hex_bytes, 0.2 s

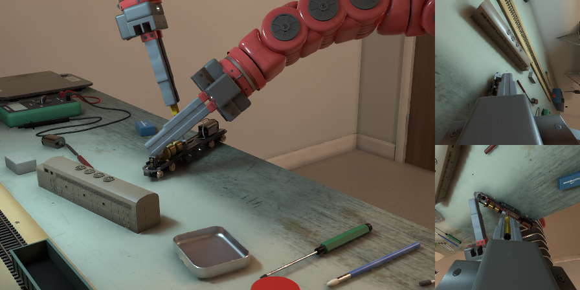R -75 193 799, 26 96 -13, 12 10 99, 10. L -92 240 711, -78 57 -27, -61 -78 11, 0. Camera 1140, -1 32 95, 100 3 0

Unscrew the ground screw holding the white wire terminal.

800800800800800800FE3800800800800800800FFF
